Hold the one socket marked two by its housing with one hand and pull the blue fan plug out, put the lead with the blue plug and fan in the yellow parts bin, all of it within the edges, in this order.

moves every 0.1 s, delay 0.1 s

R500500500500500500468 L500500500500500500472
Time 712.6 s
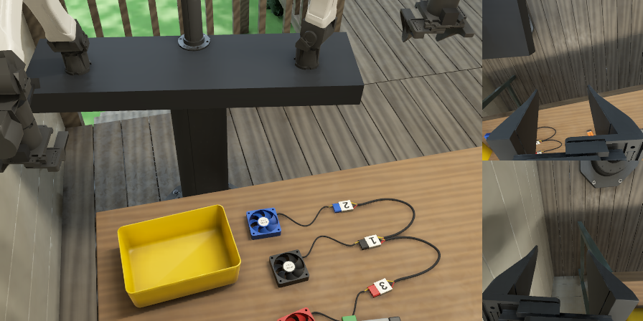C547 R397689424500600500600500505075 L602655485500600500600500506075

R505498499498498499500 L499501496500498501500
R513494497495495497500 L496503489499496503500
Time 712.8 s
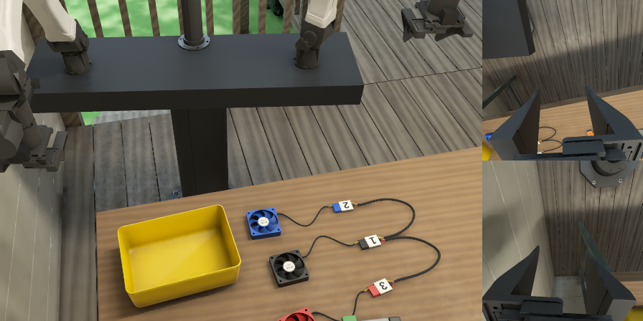C547 R397689424500600500600500505060 L602655485500600500600500505059

R525491495492492495500 L492505481499492505500
R538489494488487494500 L487509473500487507500
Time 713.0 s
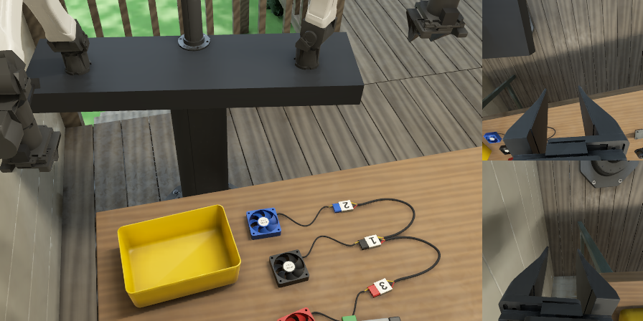C547 R397689424501600499600499506043 L601655484500600500600500506047

R552485492485483492500 L483512462499482508500
R564481490481479491500 L481516453498477508500
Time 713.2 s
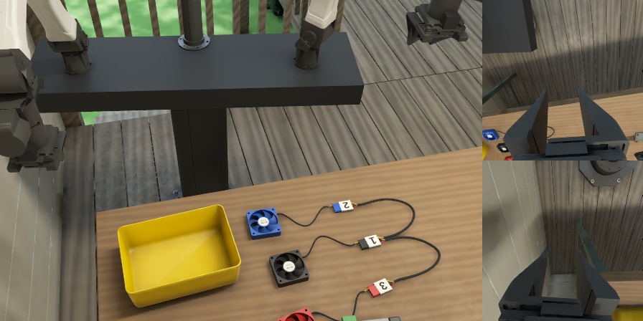C547 R401689424502600497599498510043 L600656481497600500599503510047

R570480488480477489500 L478517448498472508500
R574480488479476489500 L477518445498469508500
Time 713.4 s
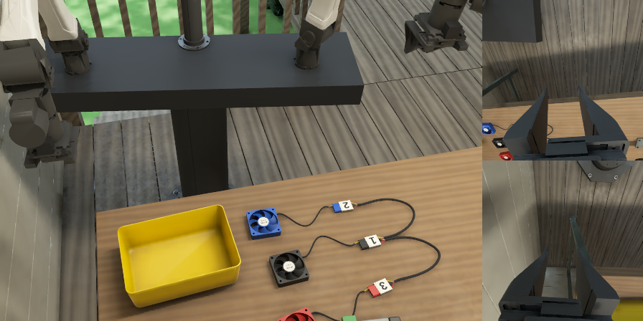C547 R410687423506599490598496520043 L597658476493600500598507518047

R575481489479476489500 L476519443498468509500
R575481489479476489500 L474519443499467510500
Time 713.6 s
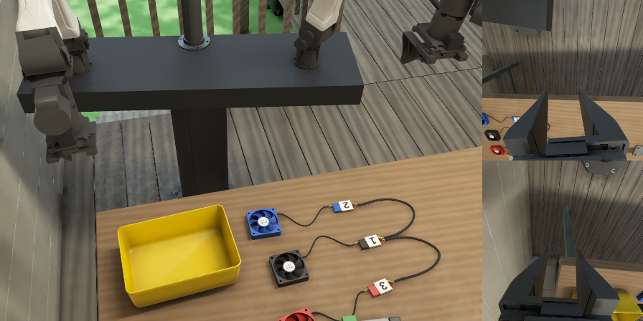C547 R420685422512598483595494531043 L594661470490599500595510529047

R576480486478476488500 L473519443499467511500
R578478482478476488500 L473519444499466511500
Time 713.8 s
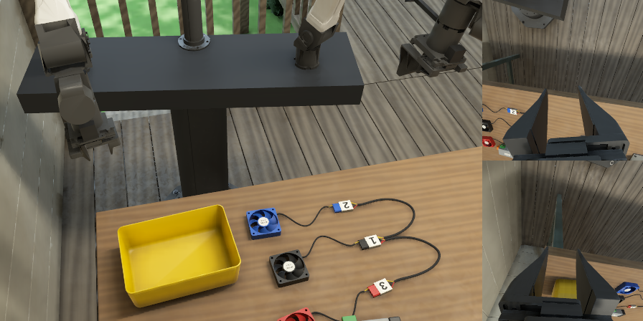C547 R430683421518596477591493541043 L591663463485599499590514541047

R578479480478476488500 L473519444499466511500
R579483481479476489500 L473518443499466511500
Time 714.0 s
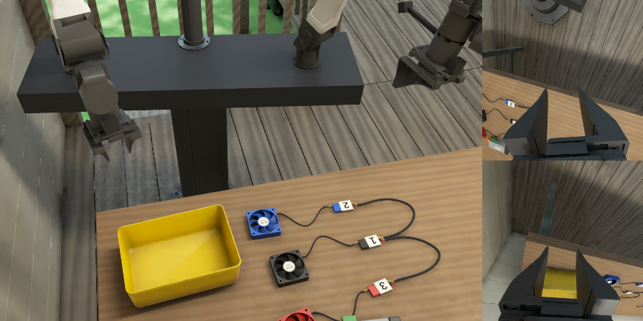C547 R440682420524593472586493551043 L587666457481598497583518552047

R580483481479476489500 L474517442499467511500
R581483481479475489500 L474518441499467511500
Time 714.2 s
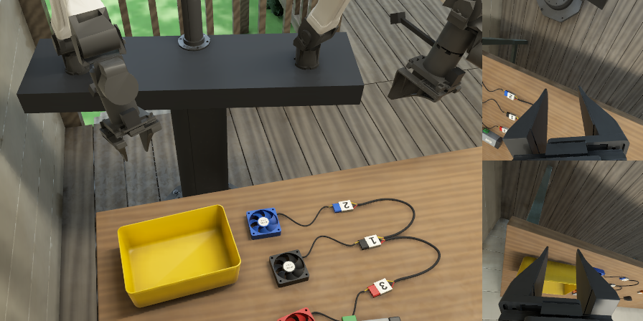C547 R450680420531590468579494560043 L583669451477597495575521563047

R581486482479475489500 L474517441500468512500
R581488485480475489500 L473517441502468512500
